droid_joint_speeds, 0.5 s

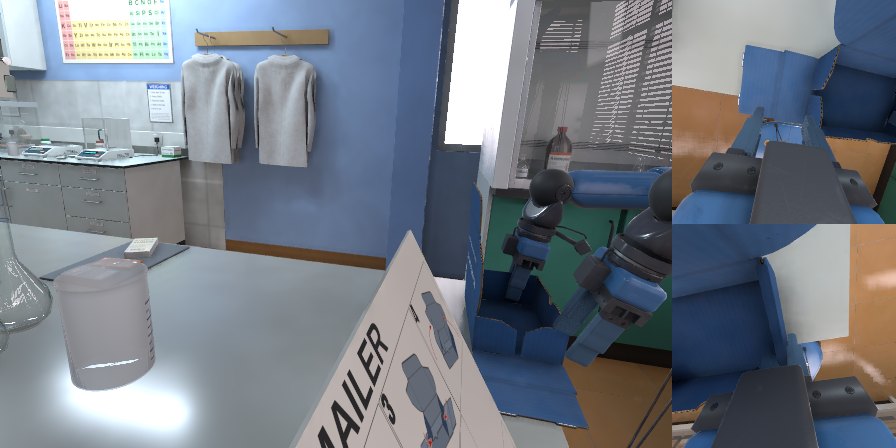R joints -22 -2 93 -4 -81 22, 437 -86 828, 18 0 -98, 1 -100 0, 13. L joints -1 -17 114 6 -78 2, 408 189 884, 34 -11 -93, 0 -99 11, 55. Torso joints 779. Base. Camera 609 737 1167, 24 -93 -26, -97 -25 3

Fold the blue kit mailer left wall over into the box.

[-0.01, 0.00, 0.00, 0.00, 0.00, 0.01, 1.00, 0.68, -0.29, -0.58, 0.83, 1.14, -1.19, 0.41, 0.000, -0.001, 0.000, 0.000]
